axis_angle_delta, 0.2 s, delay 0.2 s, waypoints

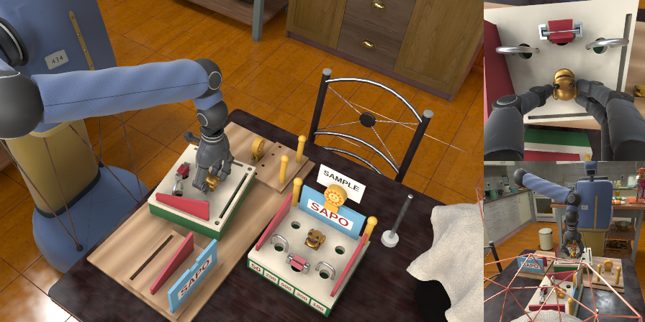R 724 -57 109, -2 0 -100, -1 100 0, 40, tips 0 -32 176, 15 30 178, -15 31 178. Base. Camera 1229 -756 1139, -34 58 -74, 84 54 3

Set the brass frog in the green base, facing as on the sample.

position: 0.0 0.1 -0.1; rotation: -0.30 -0.88 -0.35 0.4; gripper: 4.3; thumb: 0.0 -0.2 0.0; index: 0.0 0.2 0.0; middle: 0.0 0.3 0.0
base: -0.1 0.1 0.0
